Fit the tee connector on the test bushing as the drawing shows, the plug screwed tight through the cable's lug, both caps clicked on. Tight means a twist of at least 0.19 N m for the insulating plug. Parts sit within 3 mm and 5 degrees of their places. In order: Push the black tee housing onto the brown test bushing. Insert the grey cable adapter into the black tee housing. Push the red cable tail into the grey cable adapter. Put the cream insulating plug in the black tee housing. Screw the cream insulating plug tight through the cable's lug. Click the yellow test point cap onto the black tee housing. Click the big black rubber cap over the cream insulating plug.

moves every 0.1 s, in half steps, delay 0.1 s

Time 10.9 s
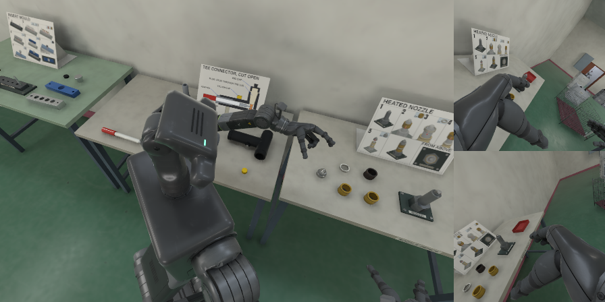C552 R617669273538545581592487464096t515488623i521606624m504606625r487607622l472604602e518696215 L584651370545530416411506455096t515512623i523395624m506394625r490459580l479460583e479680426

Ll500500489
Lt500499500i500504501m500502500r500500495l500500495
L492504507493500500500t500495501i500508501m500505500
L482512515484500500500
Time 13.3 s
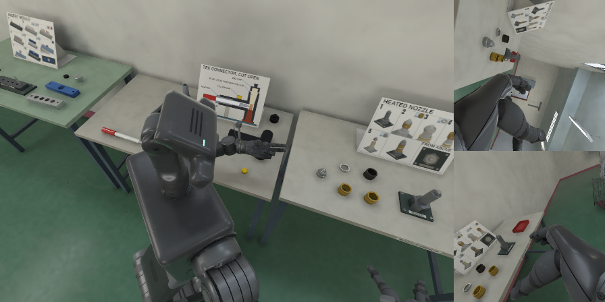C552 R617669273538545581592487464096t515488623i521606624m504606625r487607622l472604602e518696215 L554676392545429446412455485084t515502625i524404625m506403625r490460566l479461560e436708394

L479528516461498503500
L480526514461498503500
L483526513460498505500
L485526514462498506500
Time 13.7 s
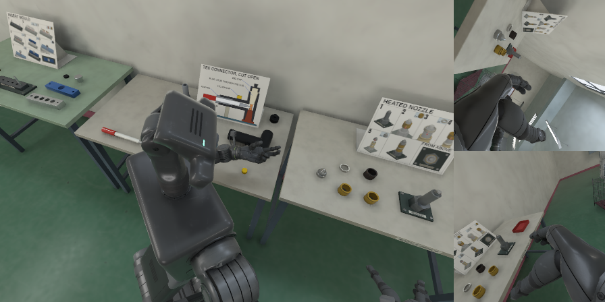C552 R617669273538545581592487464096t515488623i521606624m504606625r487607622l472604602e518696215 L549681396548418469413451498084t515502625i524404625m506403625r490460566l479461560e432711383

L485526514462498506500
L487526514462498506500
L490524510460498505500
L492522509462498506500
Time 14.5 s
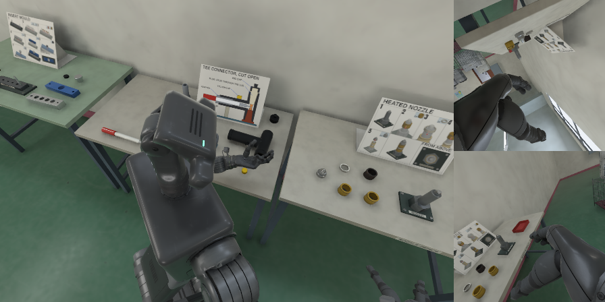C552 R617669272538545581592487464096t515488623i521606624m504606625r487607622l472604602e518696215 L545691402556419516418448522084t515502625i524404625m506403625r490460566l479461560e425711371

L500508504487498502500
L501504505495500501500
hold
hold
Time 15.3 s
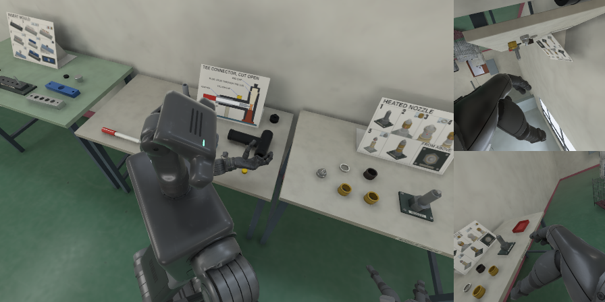C552 R617669273538545581592487464096t515488623i521606624m504606625r487607622l472604602e518696215 L545694403558424530419449529084t515502625i524404625m506403625r490460566l479461560e424711368

L501520510469494505500
L501522510466494506500
L501524510464494507500
L501524510464494507500
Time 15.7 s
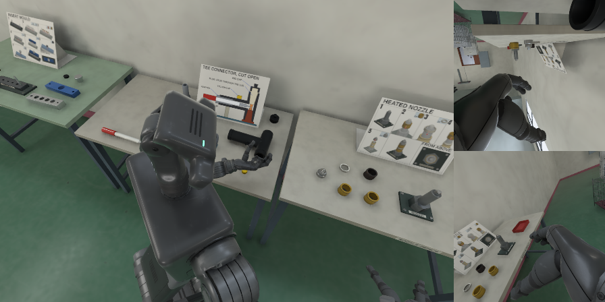C552 R617669273538545581592487464096t515488623i521606624m504606625r487607622l472604602e518696215 L545698405559436548420454537084t515502625i524404625m506403625r490460566l479461560e424710365

L503524511464494507500
L502524513464492507500
L502524513465492505500
L503522511465492505500
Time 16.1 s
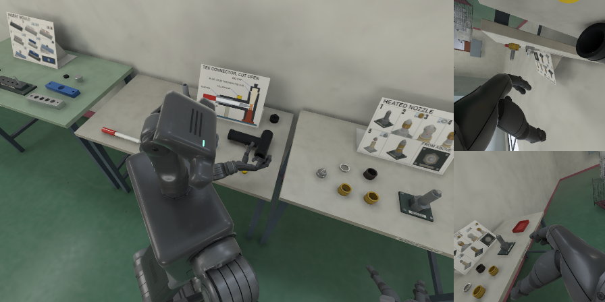C552 R617669273538545581592487464096t515488623i521606624m504606625r487607622l472604602e518696215 L545704408559454566419461545084t515502625i524404625m506403625r490460566l479461560e424710362

L505522512465492505500
L505524515465490505500
L505524515465490505500
L504524514463490504500
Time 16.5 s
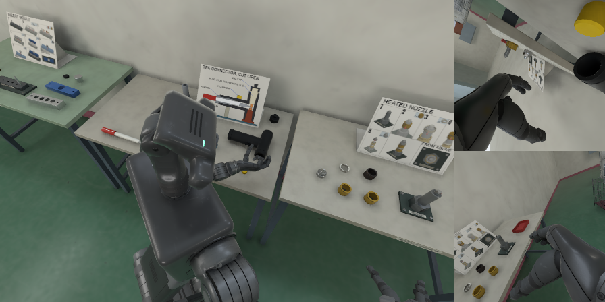C552 R617669273538545581592487464096t515488623i521606624m504606625r487607622l472604602e518696215 L546710411556475579418470548084t515502625i524404625m506403625r490460566l479461560e426711359

L504524514463490504500
L504524516465490505500
L506524517465490505500
L506524517465490505500e527506490
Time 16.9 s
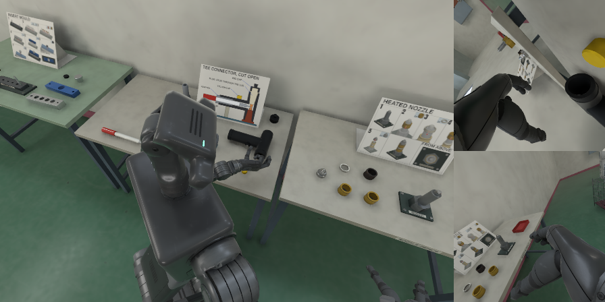C552 R617669273538545581592487464096t515488623i521606624m504606625r487607622l472604602e518696215 L547716414550498587415480549084t515502625i524404625m506403625r490460566l479461560e430712357

L507524516465490505500
L507524516465490505500
L506526517465488505500
L506526517466488506500e529506505
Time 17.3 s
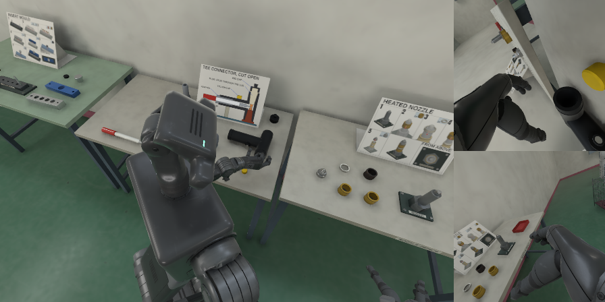C552 R617669273538545581592487464096t515488623i521606624m504606625r487607622l472604602e518696215 L548722417543523587412489546084t515502625i524404625m506403625r490460566l479461560e435713356

L506526517466488506500e523506520
L505524519466490506500e520504530
L506522517472490505500e517504531
L505518515477492503500e510502534
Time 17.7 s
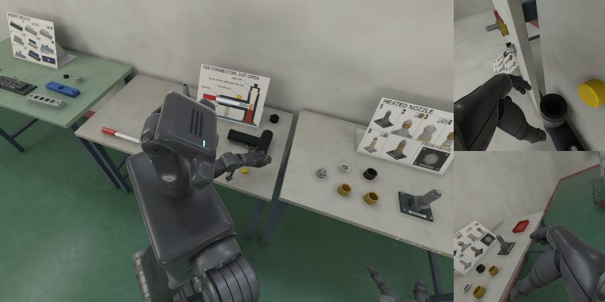C552 R617668273538545581592487464096t515488623i521606624m504606625r487607622l472604602e518696215 L549729420535545582409496540084t515502625i524404625m506403625r490460566l479461560e441714359

L505516512480492502500e507502536
L505516512480494502500e505500535
L502510508487496502500e504500521
hold
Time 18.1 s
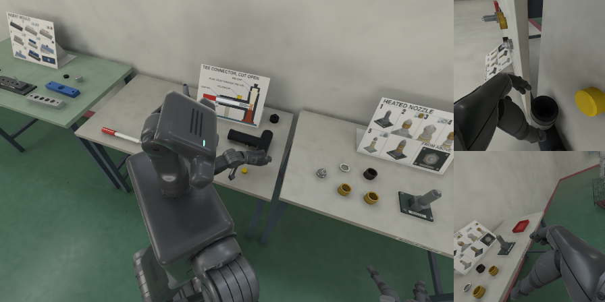C552 R617669273538545581592487464096t515488623i521606624m504606625r487607622l472604602e518696215 L549733422530557577407500536084t515502625i524404625m506403625r490460566l479461560e442715366

hold
hold
L506510517e500500523
L512520530e500498544
L513526538500498500500e501494554
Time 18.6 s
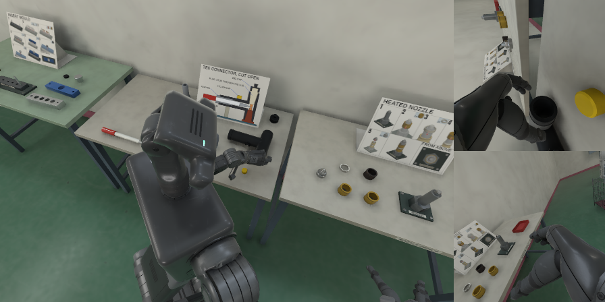C552 R617669272538545581592487464096t515488623i521606624m504606625r487607622l472604602e518696215 L550734423529557577407500536084t515502625i524404625m506403625r490460566l479461560e443715369

L513528538e500492551
L511524532
L509518524
L505508515
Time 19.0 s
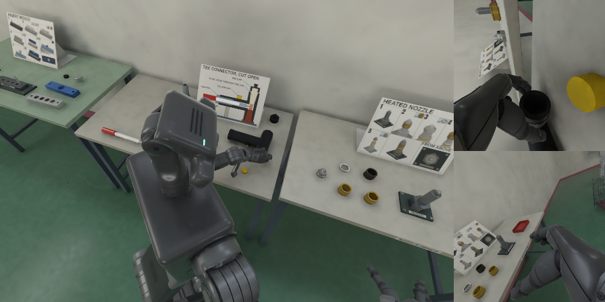C552 R617669273538545581592487464096t515488623i521606624m504606625r487607622l472604602e518696215 L552739430528557577406500535084t515502625i524404625m506403625r490460566l479461560e443714379

L500502507
hold
hold
Lt500498500i500503500m500503500
Lt500496500i500505500m500505500
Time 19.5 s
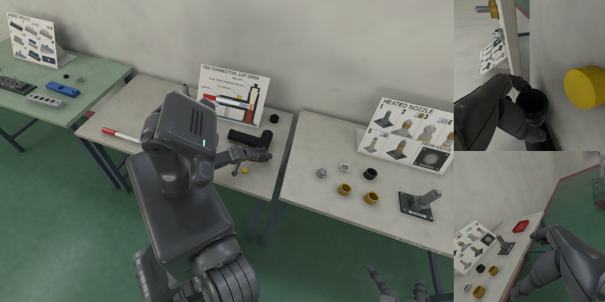C552 R617669273538545581592487464096t515488623i521606624m504606625r487607622l472604602e518696215 L553740432529557577406500535084t515502625i524404625m506404625r490460566l479461560e444713380

Li500505500m500505500
Lt500496500i500505500m500505500
Lt500496500i500505500m500505500
Li500505500m500505500
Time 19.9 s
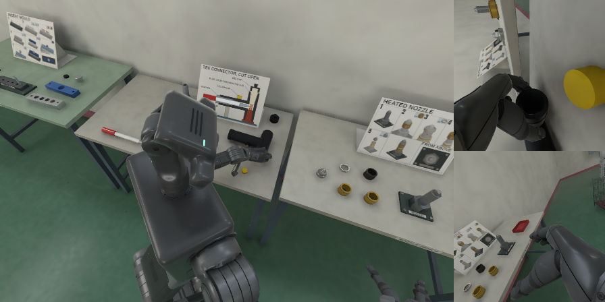C552 R617669273538545581592487464096t515488623i521606624m504606625r487607622l472604602e518696215 L553740432529557577406500535073t515498625i524410625m506410625r490460566l479461560e444713380

Lt500496500i499500500m501500500
Lt500496500i500499500m500499500
Lm500499500
Lt500496500
Lt500496500
hold
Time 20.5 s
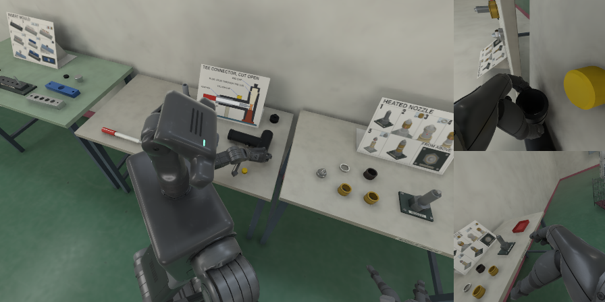C552 R617669273538545581592487464096t515488623i521606624m504606625r487607622l472604602e518696215 L553740432529557577406500535067t515492625i524410625m506410625r490460566l479461560e444713380

Lt500497500
Lt500497500
Lt500497500
Lt500501500i500501500
Lt500489499i500507500m500507499r500500498l500500499
Lt501477496i499513500m500513498r500500497l500500497
Lt502469493i499517500m500516498
Lr500500497l501500497
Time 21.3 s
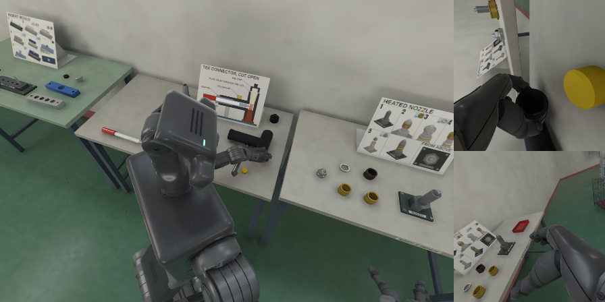C552 R617669273538545581592487464096t515488623i521606624m504606625r487607622l472604602e518696215 L553740432528557577406500535060t515486624i524412625m506411625r490460564l479461558e444713380

Lt502469493i499518499m500517498r500500497l501499497
hold
L501498503r500500497l500500498
L501490505494500503500r500500497l500500498
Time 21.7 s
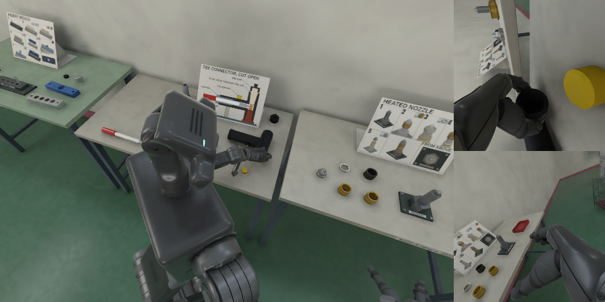C552 R617669273538545581592487464096t515488623i521606624m504606625r487607622l472604602e518696215 L553740432529557577406500535059t515486625i524412625m506412625r491460561l479460555e444713380

L504480509485500505500
L507464516478498506500m499517497r499499498l500499498
L511454520473498507500
L515446522469496510500
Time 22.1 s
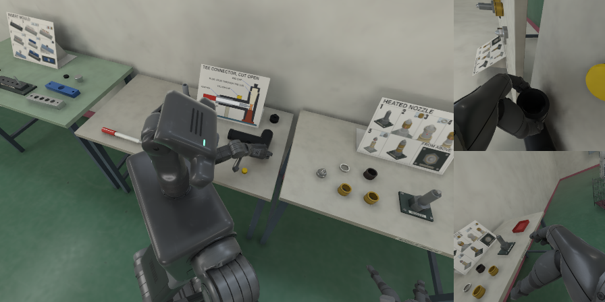C552 R617669273538545581592487464096t515488623i521606624m504606625r487607622l472604602e518696215 L554736433526567569406501534059t517486625i524412625m506413625r490460558l479460552e446712386

L518448524468494511500t499468492r500499499l500499499
L522448526466492510500
L524448526465488512500
L527448529466486510500t494467492m501514499r500499499
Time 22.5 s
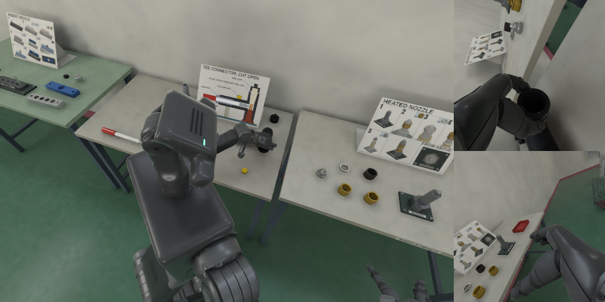C552 R617669273538545581592487464096t515488623i521606624m504606625r487607622l472604602e518696215 L557727437518584552405502530059t521487625i523412625m506414625r490459557l478459551e455709396

L531454530468484511500
L530458531469482510500
L530462531470480508500t493467492m500514498r500499499
L529466533469478505500
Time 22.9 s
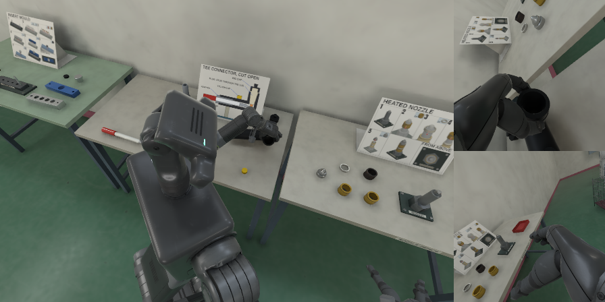C552 R617669273538545581592487464096t515488623i521606624m504606625r487607622l472604602e518696215 L563718443507594532401502517059t519487625i523413625m506414625r490458556l478459551e470703403

L529470533470478504500
L528472535471478502500
L525474537471478502500
L522476538472478500500t494467492
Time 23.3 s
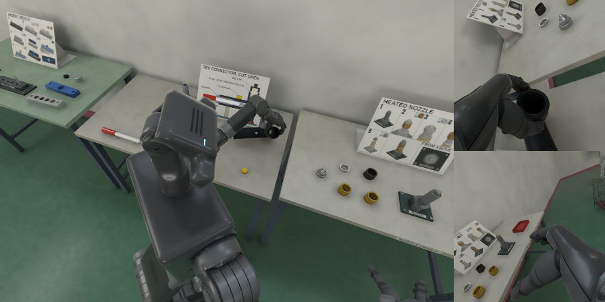C552 R617669273538545581592487464096t515488623i521606624m504606625r487607622l472604602e518696215 L569713449502599511400502499059t517487625i523413625m506413625r490457556l478459551e483696408

L518478541473478498500
L514480543472478496500
L510484543474478494500
L507486543473478491500
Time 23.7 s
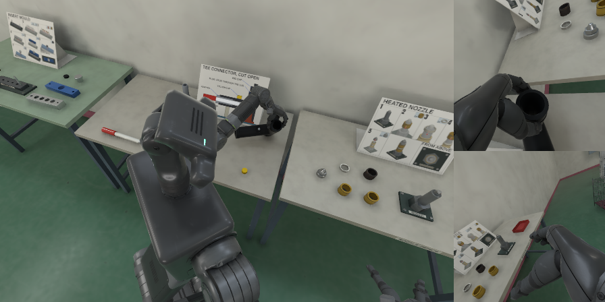C552 R617669273538545581592487464096t515488623i521606624m504606625r487607622l472604602e518696215 L572709457502599490402501482059t513487625i523414626m506413625r490457556l478459551e491687412

L504486544473476491500t500467492i500515499
L500486544476476490500
L497486545477476489500
L494486543478476487500
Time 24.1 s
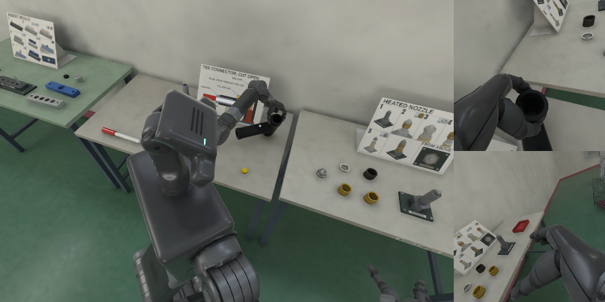C552 R617669273538545581592487464096t515488623i521606624m504606625r487607622l472604602e518696215 L573707465511595472407500464059t511488624i524414626m506413625r490457556l478459551e494681416

L490486541478474487500t505467492
L485482538478472487500
L481474533481470489500t512467493m499517497
L483464525484468491500t513467493i498514499
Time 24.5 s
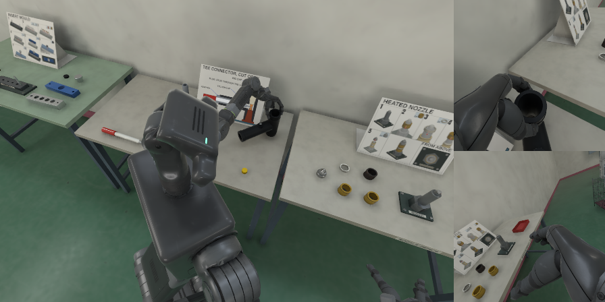C552 R618669273538546581592487464096t515488623i521606624m504606625r487607622l472604602e518696215 L572705473527587459415501447058t507487624i525415626m507412626r490457556l478459551e493678419

L484458519487466495500
L490454510490468497500t513466492e506514482
L491454504496470500500
L495460501497476501500
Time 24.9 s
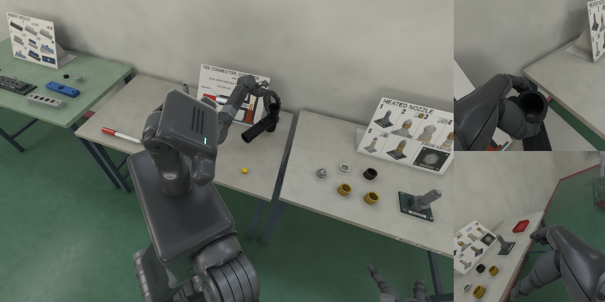C552 R617669273538546581592487464096t515488623i521606624m504606625r487607622l472604602e518696215 L570698477541582461430501428059t510487624i524415626m507413625r490457556l478459551e492682417

L496470500497482501500t512466492i498514499m498516497
L496482500
hold
hold
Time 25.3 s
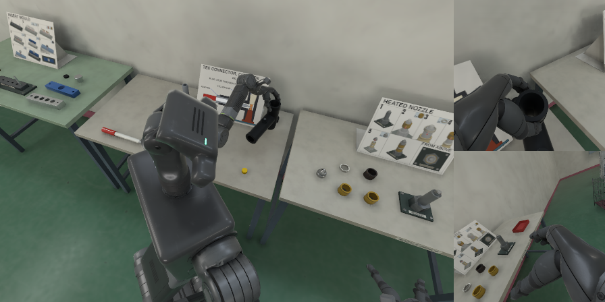C552 R618669273538546581592487464096t515488623i521606624m504606625r487607622l472604602e518696215 L569694477546582465439501421059t513488625i524414625m506413625r490457556l478459551e492684414

hold
hold
L497490498496500502500
L496488495t510465492i498515499
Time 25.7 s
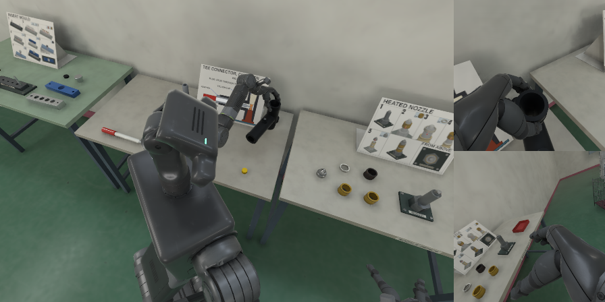C552 R618669273538546581592487464096t515488623i521606624m504606625r487607622l472604602e518696215 L569694477546582465439501421059t513488625i523414625m506413625r490457556l478459551e492684415

L497488494
hold
hold
hold
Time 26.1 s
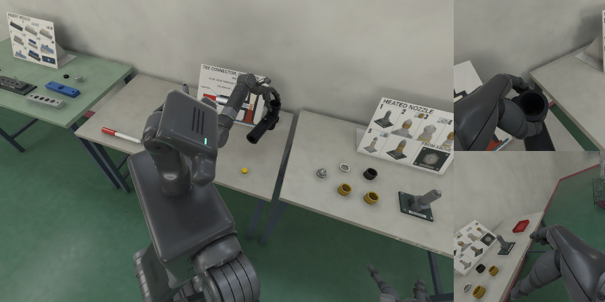C552 R618669273538546581592487464096t515488623i521606624m504606625r487607622l472604602e518696215 L569693477545582465439500421059t514487625i523414625m505413625r490457556l478459551e492684414

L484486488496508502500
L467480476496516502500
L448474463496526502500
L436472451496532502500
